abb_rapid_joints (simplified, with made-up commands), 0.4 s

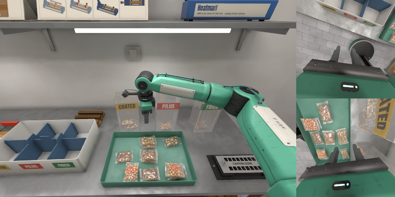R joints 88 26 -84 95 88 -96 -21, 594 -68 1005, 1 -1 -100, 100 0 1, 48. L joints 134 101 -100 133 103 -113 35, 329 471 1125, 15 0 -99, 2 -100 0, 36. Torso joints 629. Base. Head -9 34. Camera 142 -12 1438, 81 -12 -57, -15 -99 0
T_ROB_R: MoveAbsJ [88.2,25.7,-83.8,95.0,88.2,-95.6,-20.6], v10, fine, tool0;
T_ROB_R: g_MoveTo 47.5;
T_ROB_L: MoveAbsJ [133.9,101.5,-99.8,132.8,102.6,-112.7,35.5], v10, fine, tool0;
T_ROB_L: g_MoveTo 35.6;
Set_torso [628.6];
Set_base [0.0,0.0,0.0];
Set_head [-8.6,34.4];

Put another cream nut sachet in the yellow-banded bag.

T_ROB_R: MoveAbsJ [82.0,28.8,-88.2,99.5,82.2,-89.3,-20.3], v300, fine, tool0;
T_ROB_L: MoveAbsJ [133.8,101.7,-100.0,132.9,102.4,-112.6,35.4], v10, fine, tool0;
Set_torso [630.1];
Set_base [0.1,0.0,0.0];
